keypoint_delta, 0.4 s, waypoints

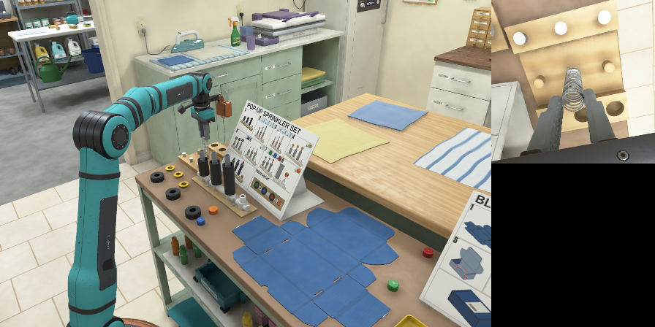R -200 678 1447, 0 100 0, -61 0 79, 25. Base. Camera 793, -2 49 87, 100 4 0

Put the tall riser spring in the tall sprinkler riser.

R504414487494499509506499493 B500500500
